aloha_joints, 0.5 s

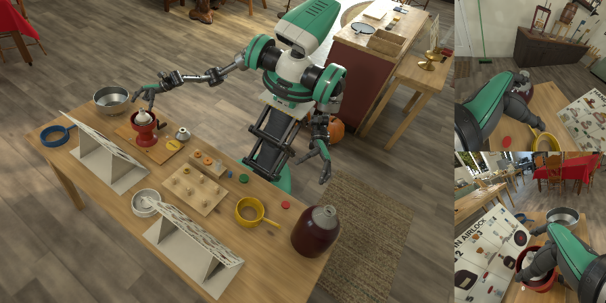R joints 27 41 0 95 4 -73 103, 610 -507 264, 75 5 -66, 7 -100 -1, 96, tips 15 -12 123, 23 102 126, 6 106 125, -10 40 66, -21 39 59. L joints 19 13 8 135 -14 -95 85, 498 353 340, 79 -14 -59, -17 -99 0, 96, tips 15 12 123, 21 -106 124, 4 -106 125, -13 -107 122, -28 -104 102. Torso joints 300. Base. Camera 1277 440 1182, -57 -35 -74, -60 79 9
[0.324, 0.231, 0.143, 2.359, -0.238, -1.650, 1.489, 1.00, 0.015, 0.012, 0.123, 0.021, -0.106, 0.124, 0.004, -0.106, 0.125, -0.013, -0.107, 0.122, -0.028, -0.104, 0.102, 0.480, 0.708, 0.007, 1.659, 0.063, -1.276, 1.798, 1.00, 0.015, -0.012, 0.123, 0.023, 0.102, 0.126, 0.006, 0.106, 0.125, -0.010, 0.040, 0.066, -0.021, 0.039, 0.059, 0.300, 0.000, 0.000, 0.000]

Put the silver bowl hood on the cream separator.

[0.324, 0.230, 0.143, 2.359, -0.238, -1.650, 1.490, 1.00, 0.015, 0.012, 0.123, 0.021, -0.106, 0.124, 0.004, -0.106, 0.125, -0.013, -0.107, 0.122, -0.028, -0.104, 0.102, 0.488, 0.806, -0.025, 1.810, 0.228, -1.488, 1.548, 0.62, 0.015, 0.011, 0.125, 0.024, 0.084, 0.125, 0.006, 0.084, 0.126, -0.010, 0.041, 0.066, -0.022, 0.039, 0.059, 0.300, 0.000, 0.000, 0.000]
